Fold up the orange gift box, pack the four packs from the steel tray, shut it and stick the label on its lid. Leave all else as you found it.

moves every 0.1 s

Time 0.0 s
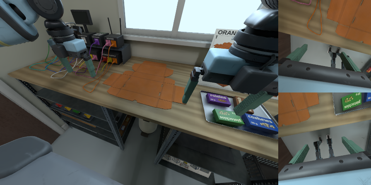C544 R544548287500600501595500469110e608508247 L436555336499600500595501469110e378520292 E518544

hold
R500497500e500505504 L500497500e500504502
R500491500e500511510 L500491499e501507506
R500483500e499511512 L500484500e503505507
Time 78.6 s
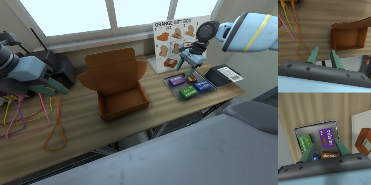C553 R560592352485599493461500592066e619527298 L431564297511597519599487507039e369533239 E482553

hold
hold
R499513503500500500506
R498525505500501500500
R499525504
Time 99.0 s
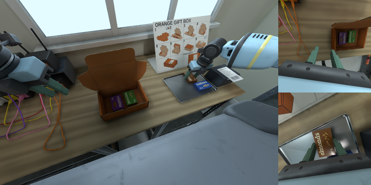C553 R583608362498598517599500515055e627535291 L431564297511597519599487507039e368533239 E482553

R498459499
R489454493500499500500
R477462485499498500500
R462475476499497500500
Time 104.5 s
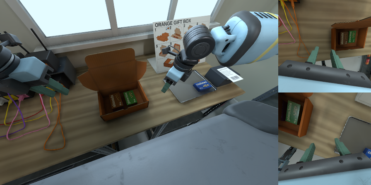C553 R536586325485598510558500582066e618526298 L431564297511597519599487507039e368533239 E482553

R563505520501473499500
R563506522501471499500
R562506522500470500500
R564506522500470500500
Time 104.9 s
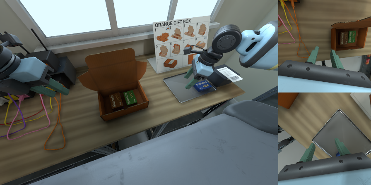C553 R560589333483598504525500597066e632536283 L431564297511597519599487507039e368533239 E482553

R565506522501470499500
R566506522501469499500
R564506522501469500500
R543504515501479500500
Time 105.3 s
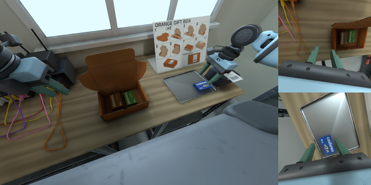C553 R592592343483598495474500597066e636539277 L431564297511597519599487507039e368533239 E482553

R517502506501491499500
R502500502
R499499501500500499500
R499500501
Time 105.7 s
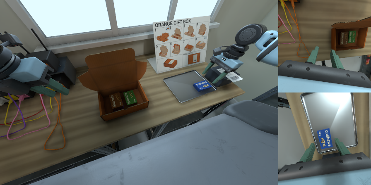C553 R596592344484598494467500594066e636539277 L431564297511597519599487507039e368533239 E482553

R499501501500500500506
R501513500
R503528499
R503532499
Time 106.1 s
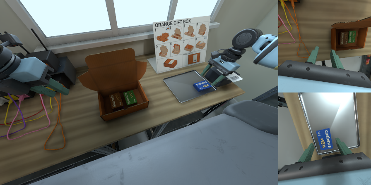C553 R597598344484598494467500594072e636540277 L431564297511597519599487507039e368533239 E482553

R502526500
R501520500
R500517500
R500512500
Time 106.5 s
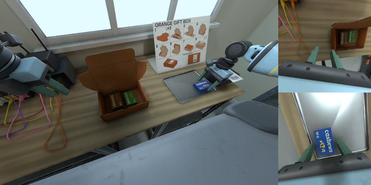C553 R597607344484598494467500594072e636541277 L431564297511597519599487507039e368533239 E482553

hold
hold
hold
R500499500500500500481
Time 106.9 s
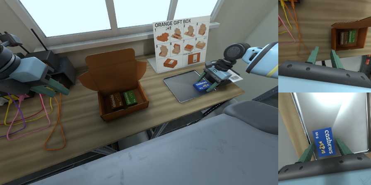C553 R597609344484598494467500594072e636542277 L431564297511597519599487507039e368533239 E482553

hold
R500500500
hold
hold
R500500500500500500496
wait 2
R500479500
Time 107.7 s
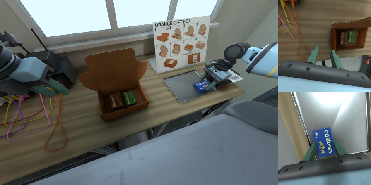C553 R597609344484598494467500594055e636542277 L431564297511597519599487507039e368533239 E482553

R497458500500502500500
R485453496500507499500
R471462492500514499500
R454476489499522500500
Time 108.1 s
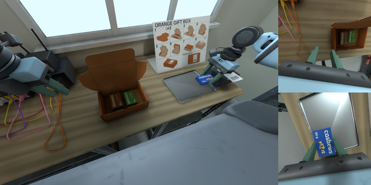C553 R591592342484599497477500597055e636540276 L431564297511597519599487507039e368533239 E482553

R442488486499528501500
R436494483499531500500
R435495483500533500500e486490524
R436496484500532501500e480487529
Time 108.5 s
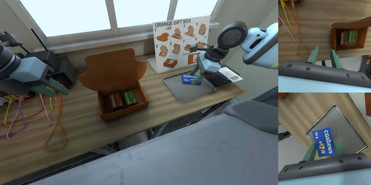C553 R568588337484599503516500599055e632537284 L431565297511598519599487507039e368533239 E482553

R439495485499531501500e474486532
R440496484499531500500e468485535
R439496484500530500500e461483538
R438496485500529500500e453483539
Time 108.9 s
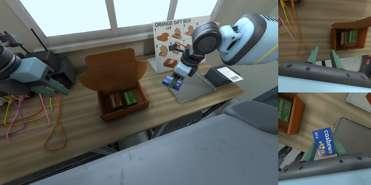C553 R541586330487599510558499581055e618530299 L431565297511598519599487507039e368534239 E482553

R435496486499527501500e444481538
R434499487499524501500
R434500489500520500500
R434501490500517500500e430489523
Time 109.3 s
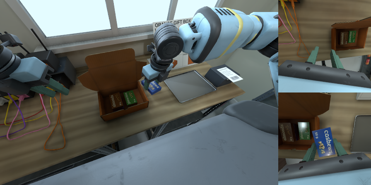C553 R510585324492599514586499552055e591524315 L431565297511598519599487507039e368533239 E482553

R436502491500515501500
R450511493500512501500
R468523495500508501500
R485521498500504501500
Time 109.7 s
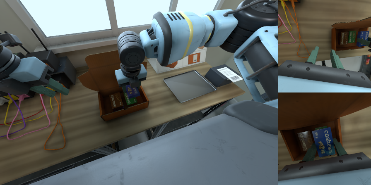C553 R488590321494599516593500536055e568524320 L431564297511597519599487507039e369533239 E482553

R496509500
hold
hold
R500512500
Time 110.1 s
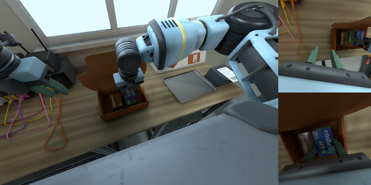C553 R487592321494599516594500535055e566525320 L431564297511597519599487507039e368533239 E482553

R500524501
R500525501e497511502
R500518501e497507501
R500514500e498507501
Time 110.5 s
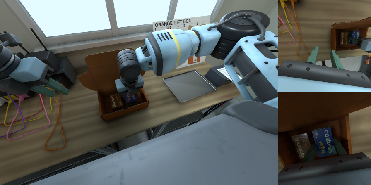C553 R487601321494599516594500535055e565530321 L431564297511597519599487507039e368533239 E482553

R500511501e499506501
R500506500e497502500
hold
R500503500
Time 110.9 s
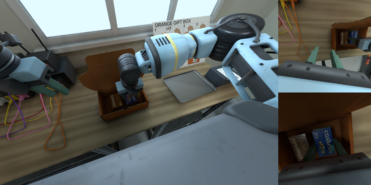C553 R487604322494599516594500535055e564531321 L431564297511597519599487507039e368533239 E482553

hold
R500500500
hold
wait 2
R500500500500500500511 L502498508501512501500
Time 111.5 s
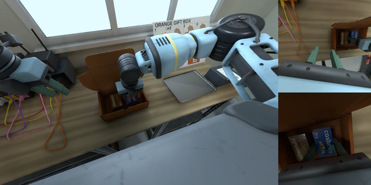C553 R487604322494598516594500535055e564531321 L431565297511597519599487507039e368534239 E482553

R500497500 L503495516502523501500
R502479497 L505495519503528502500
R505458494500499500500 L504494518504528502500
R513448496500492501500e522473493 L505494518504529502500
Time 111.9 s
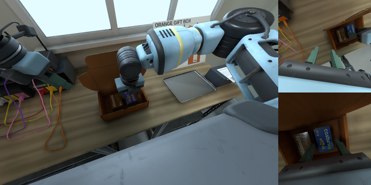C553 R487598321494598516594500535066e566526320 L432563303515597518596490474039e371534244 E482553

R522450501500484502500e535476491 L504494518503529502500
R531457508501477503500 L505495518503528502500
R537465513501471503500 L505496518504528502500
R539467515501469503500 L504494519504528502500
